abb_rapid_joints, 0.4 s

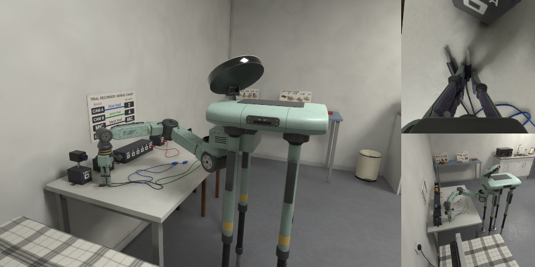R joints 26 105 -91 87 106 -90 37, 756 181 22, 0 0 -100, 40 -91 0, 13. Torso joints 545. Base. Camera -160 1100 598, 38 -89 -25, -92 -40 2
MoveAbsJ [25.8,105.5,-91.0,87.3,105.6,-89.7,37.5], vmax, fine, tool0;
g_MoveTo 12.9;
Set_torso [544.7];
Set_base [0.0,0.0,0.0];

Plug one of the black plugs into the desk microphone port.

MoveAbsJ [26.3,106.4,-89.6,87.0,106.4,-91.1,37.6], vmax, fine, tool0;
g_MoveTo 6.9;
Set_base [0.0,-0.1,0.0];
